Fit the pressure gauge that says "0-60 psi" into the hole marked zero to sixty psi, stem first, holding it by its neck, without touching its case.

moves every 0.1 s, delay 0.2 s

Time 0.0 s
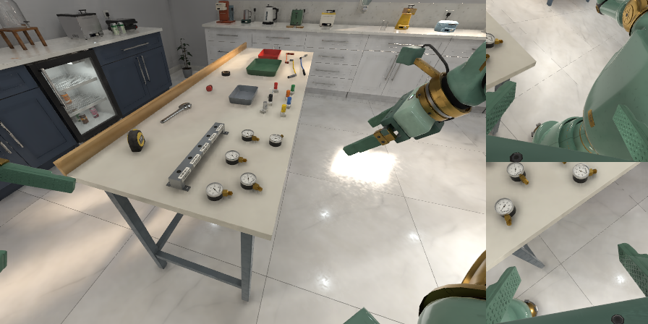C541 R563561342467581549570486570110e622567283 L443548283588546512525477406110e376568222

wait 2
R499500500499501501500
R497501501498503503500
R496501502497506505500e498502503 L500499499
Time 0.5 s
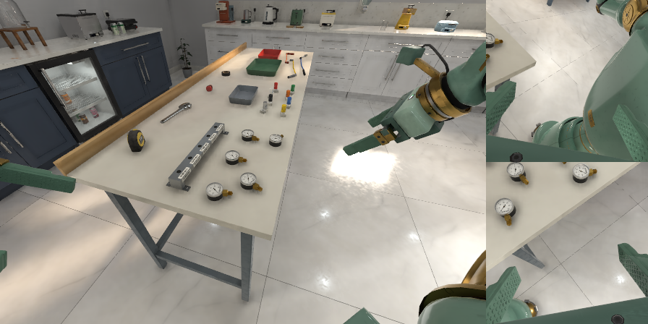C541 R563561342467581549570487570110e622567283 L443548283588546512525477406110e376568222

R494501503496508507500e497503505 L500499499
R492503504495510508500e496503506
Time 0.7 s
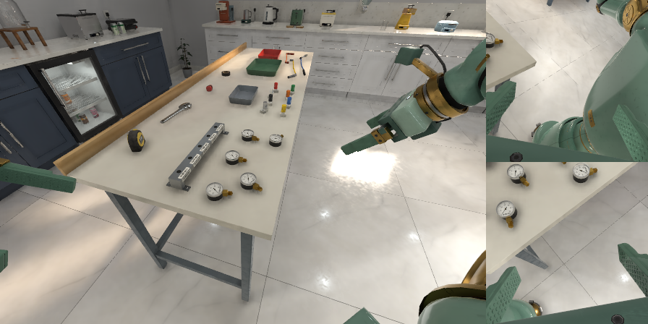C541 R562562342466581548575493566110e622568284 L443548283588546512525477406110e376568222

R490503505493512509500e497502507
R489503506492514511500e496502508
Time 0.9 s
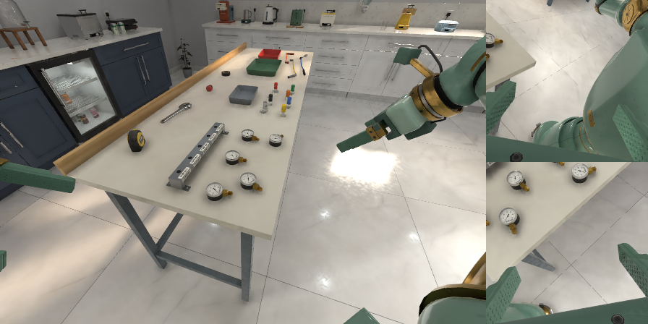C541 R560563343465581547581500559110e621568285 L443548283588546512525477406110e376568222

R487504507491516513500e494504509
R485505508490518514500e493504510
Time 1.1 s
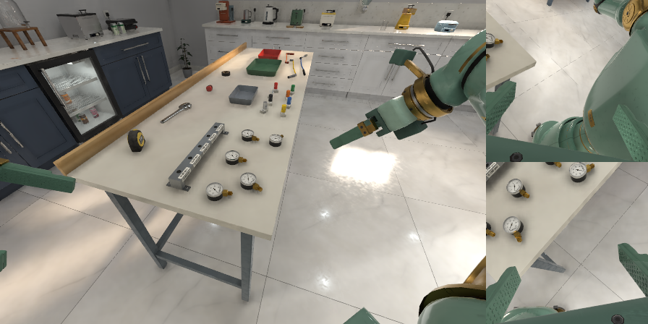C541 R558563345464581546585509552110e620568287 L443548283588546512525477406110e376568222

R483505508488519515500e493503511
R482504508487521516500e493502512
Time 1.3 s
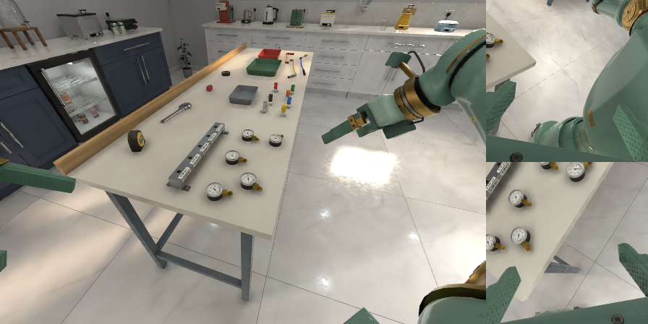C541 R555564347461580545590522538110e619569290 L443548283588546512525477406110e376568222

R481505509486523516500e492502513
R480505509485524516500e492501513
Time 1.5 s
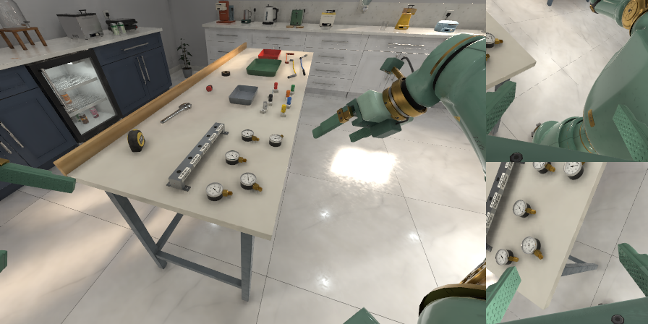C541 R551565348459580543591536521110e617569292 L443548283588546512525477406110e376568222

R479505509484526517500e490500514
R478506510483527517500e490500514
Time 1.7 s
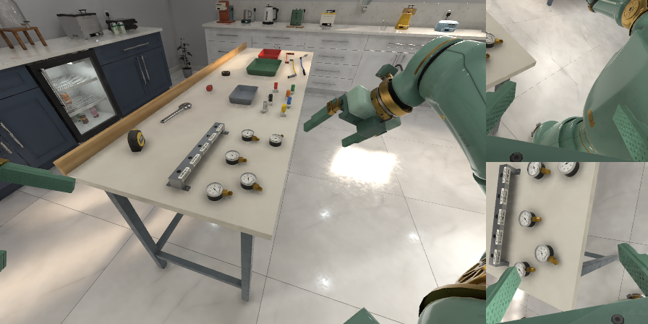C541 R545567351457580541586550492110e615569295 L443548283588546512525477406110e376568222

R477506510482528517500e490499515
R477506510482530517500e490497515
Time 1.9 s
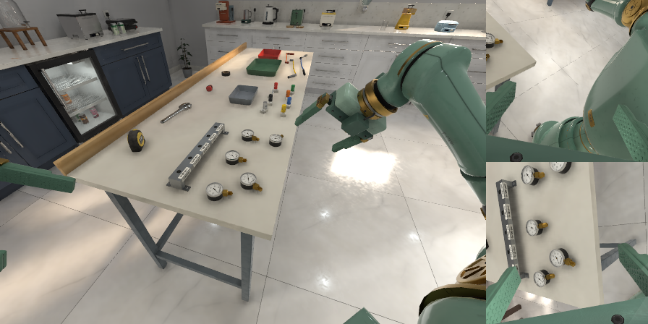C541 R541569353456580540578557474110e613568299 L443548283588546512525477406110e376568222

R477506510482531516500e491496514
R478506510482531516500e490494514
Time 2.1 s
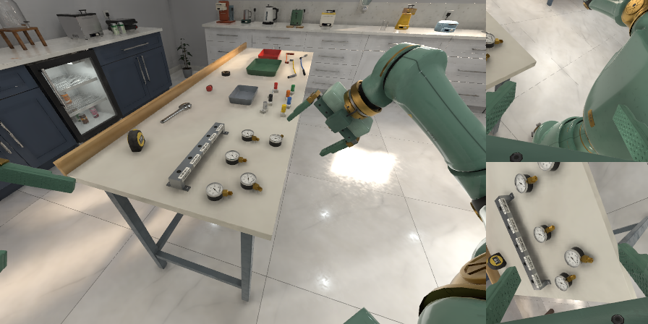C541 R536570355455580539561560449110e611567302 L443548282588546512525477406110e376568222

R479507510482532516500e490493514
R481507510482533515500e491492513
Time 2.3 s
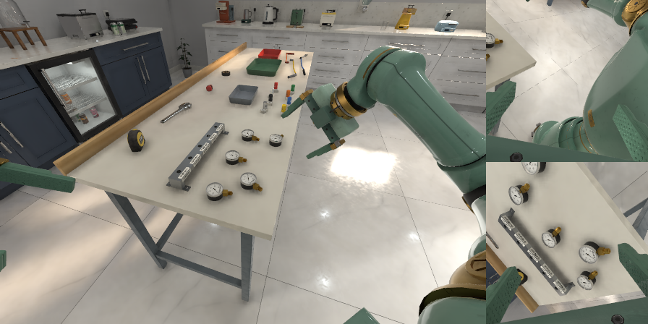C541 R530572358455580539533555423110e609566305 L443548283588546512525477406110e376567222

R483507510483533515500e491490512
R484507511483534515500e493489511
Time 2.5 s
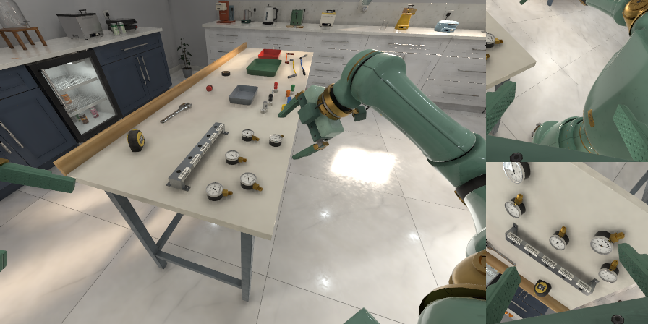C541 R526574361456581539505546411110e607564308 L443548283588546512525477406110e376568222

R486508511484535514500e493487511
R489508512485535514500e494486510
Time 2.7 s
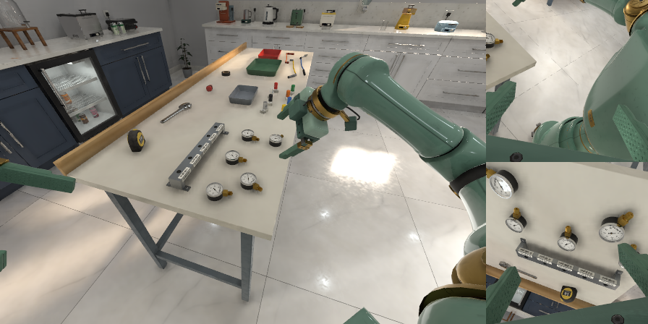C541 R522576363458581540477533409110e605562311 L443548283588546512525477406110e376568222

R492507512487534514500e495487508
R494507513488534514500e496486507
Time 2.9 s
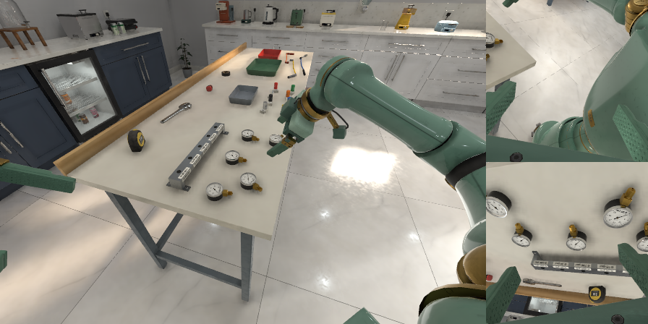C541 R520578366461582542450520416110e603559313 L443548283588546512525477406110e376567222

R496507513489534514500e497486506
R500507514490533514500e497486505
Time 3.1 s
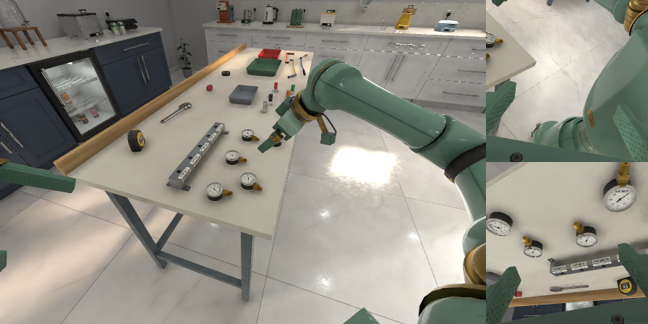C541 R519579369463582545433510427110e602556315 L443548283588546512525477406110e376568222

R502506514492532514500e498486504
R504505513493531513500e499488503
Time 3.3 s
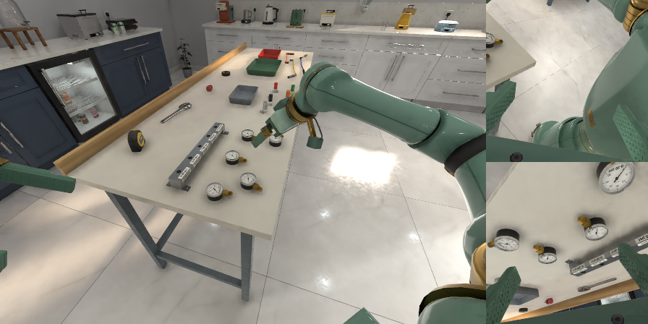C541 R519581372467582547416497446110e601553317 L443548283588546512525477406110e376568222

R505505513494529513500e498487503
R506504513495528513500e499487502
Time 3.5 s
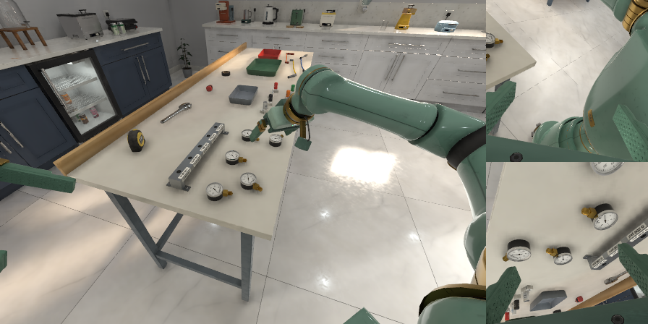C541 R520583376471581551405483474110e601550317 L443548283588546512525477406110e376568222

R508503513496526512500e500488501
R510503512497524512500e501489500
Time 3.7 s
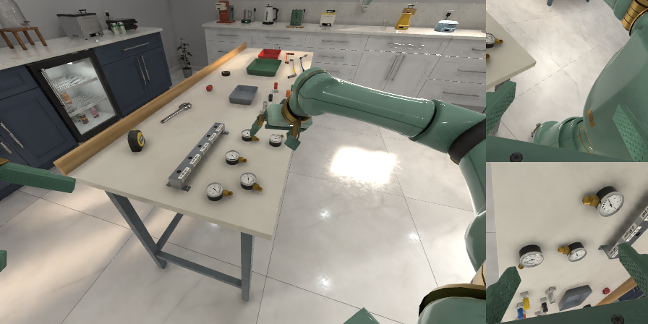C541 R521584379475580554404473496110e600547318 L443548283588546512525477406110e376568222

R510502511498522511500e501491500
R509502510498520510500e499492501
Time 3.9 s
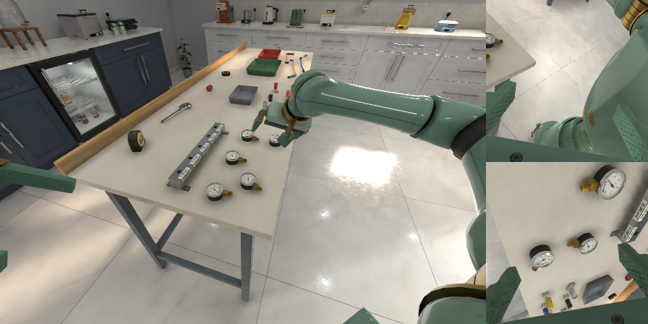C541 R523584381477579556406466509110e600545318 L443548283588546512525477406110e376568222

R509501509499518509500e500492500
R509501508499516508500e500493500
